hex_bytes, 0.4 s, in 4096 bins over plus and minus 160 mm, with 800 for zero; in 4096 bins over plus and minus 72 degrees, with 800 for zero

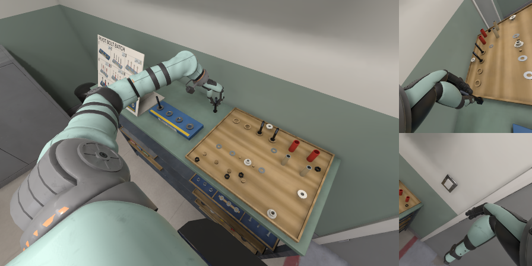R 505 75 -25, 0 100 0, 64 0 76, 81, tips 13 -10 103, 18 89 104, 3 90 105. L 39 453 528, 0 100 0, -99 0 -10, 2, tips 13 -33 104, 20 -48 105, 6 -47 105. Base. Head 40 47. Camera 582, -5 77 63, 100 6 0

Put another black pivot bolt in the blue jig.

8068007FF800800800000800800800800800800800800800688C167618057FC7FEFFF800800800800800800800800800800800800800800
